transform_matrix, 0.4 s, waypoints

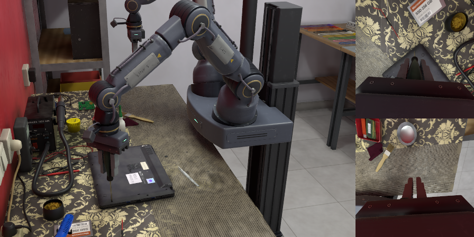R 341 -378 233, 0 0 -100, 0 -100 0, 8. L 531 405 126, 1 0 -100, 76 -65 0, 26. Base. Camera 588 1452 747, -22 -89 -41, -97 23 1
right matrix: 1.000 0.004 0.000 0.341 0.004 -1.000 0.003 -0.378 0.000 -0.003 -1.000 0.233; gripper: 0.008
left matrix: 0.653 0.758 0.005 0.531 0.758 -0.653 0.004 0.405 0.006 0.002 -1.000 0.126; gripper: 0.026
base: 0.000 0.000 0.000

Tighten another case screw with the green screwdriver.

right matrix: 1.000 0.004 0.000 0.341 0.004 -1.000 0.004 -0.377 0.000 -0.004 -1.000 0.233; gripper: 0.009
left matrix: 0.999 -0.053 -0.001 0.531 -0.053 -0.999 -0.001 0.404 -0.001 0.001 -1.000 0.123; gripper: 0.000
